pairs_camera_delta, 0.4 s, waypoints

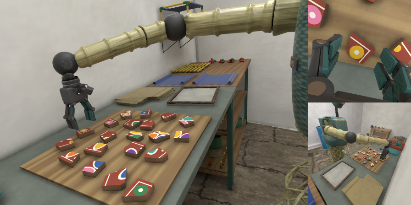R -290 75 765, 14 94 31, -54 33 -77, 70. Base. Camera 344, -13 -94 -31

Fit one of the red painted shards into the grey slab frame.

position x=-2 y=+35 z=+10 rotation rx=+0.1 ry=-0.1 rz=+0.3 grip=+1 | base forward=+0 left=+0 turn_left=+0.0
